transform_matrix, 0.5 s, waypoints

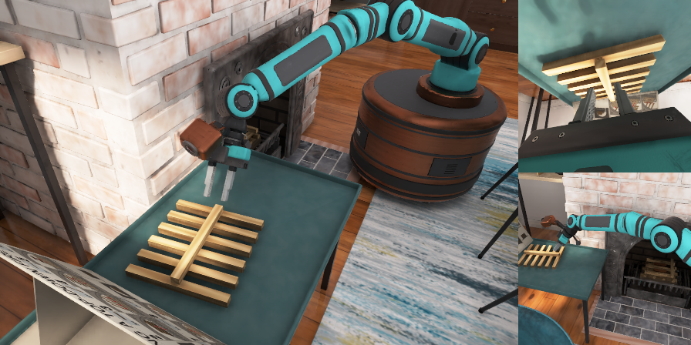R -119 -1204 533, 24 -57 -79, 92 39 0, 34. Base. Camera 375 -1649 1100, -51 62 -60, 76 65 3
matrix: -0.306 0.922 0.236 -0.119 0.727 0.386 -0.568 -1.204 -0.615 -0.003 -0.789 0.533; gripper: 0.034
base: 0.000 0.000 0.000

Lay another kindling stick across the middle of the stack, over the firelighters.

matrix: -0.307 0.922 0.235 -0.116 0.726 0.386 -0.569 -1.204 -0.615 -0.004 -0.788 0.490
